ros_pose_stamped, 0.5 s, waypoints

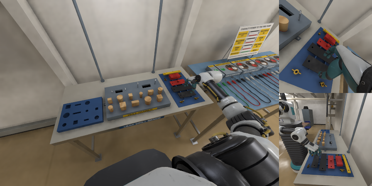R 442 -614 71, 0 0 -100, 99 -14 0, 60, tips 15 9 124, 23 84 126, 6 84 125, -10 40 66, -22 39 60. Base. Head -23 49. Camera 62 -37 672, 61 -25 -75, -39 -92 0
pose: {position: {x: 0.4418, y: -0.6141, z: 0.0710}, orientation: {x: -0.755, y: -0.655, z: 0.000, w: 0.002}}
gripper: {position: 0.0596}
thumb: {thumb_x: 0.0151, thumb_y: 0.0093, thumb_z: 0.1244}
index: {index_x: 0.0234, index_y: 0.0838, index_z: 0.1257}
middle: {middle_x: 0.0059, middle_y: 0.0840, middle_z: 0.1254}
ring: {ring_x: -0.0098, ring_y: 0.0402, ring_z: 0.0661}
little: {little_x: -0.0215, little_y: 0.0389, little_z: 0.0595}
base: {forward: 0.0000, left: 0.0000, turn_left: 0.000}
head: {pan: -0.398, tilt: 0.850}

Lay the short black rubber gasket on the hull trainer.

pose: {position: {x: 0.4403, y: -0.6252, z: 0.0281}, orientation: {x: -0.755, y: -0.655, z: 0.000, w: -0.003}}
gripper: {position: 0.0597}
thumb: {thumb_x: 0.0151, thumb_y: 0.0092, thumb_z: 0.1244}
index: {index_x: 0.0234, index_y: 0.0839, index_z: 0.1257}
middle: {middle_x: 0.0059, middle_y: 0.0842, middle_z: 0.1255}
ring: {ring_x: -0.0098, ring_y: 0.0403, ring_z: 0.0661}
little: {little_x: -0.0213, little_y: 0.0388, little_z: 0.0596}
base: {forward: 0.0000, left: -0.0001, turn_left: 0.000}
head: {pan: -0.395, tilt: 0.851}
